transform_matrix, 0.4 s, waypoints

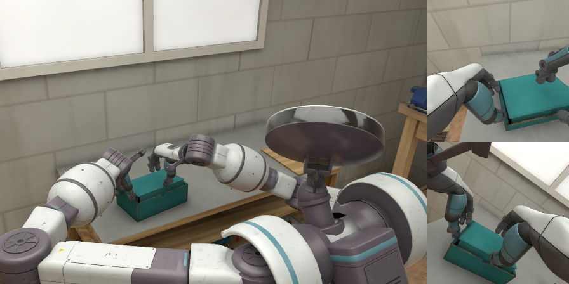R 791 65 968, 33 5 -94, 93 11 34, 54, tips 21 21 153, 30 96 155, 6 95 154. L 817 187 916, 6 -42 -91, -97 -23 4, 51, tips 21 -22 153, 30 -94 155, 6 -94 155. Base. Camera -423 693 1784, 73 -51 -45, -55 -83 5
right matrix: -0.122 0.935 0.333 0.791 0.992 0.113 0.049 0.065 0.008 0.337 -0.942 0.968; gripper: 0.054; thumb: 0.021 0.021 0.153; index: 0.030 0.096 0.155; middle: 0.006 0.095 0.154
left matrix: 0.224 -0.973 0.059 0.817 -0.880 -0.228 -0.416 0.187 0.418 0.041 -0.908 0.916; gripper: 0.051; thumb: 0.021 -0.022 0.153; index: 0.030 -0.094 0.155; middle: 0.006 -0.094 0.155
base: 0.000 0.000 0.000

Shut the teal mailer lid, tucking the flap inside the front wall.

right matrix: -0.123 0.902 0.413 0.801 0.992 0.108 0.061 0.066 0.011 0.418 -0.908 0.924; middle: 0.006 0.095 0.155
left matrix: 0.222 -0.973 0.068 0.817 -0.885 -0.230 -0.406 0.186 0.411 0.030 -0.911 0.906; gripper: 0.054; thumb: 0.017 -0.019 0.153; index: 0.030 -0.094 0.154
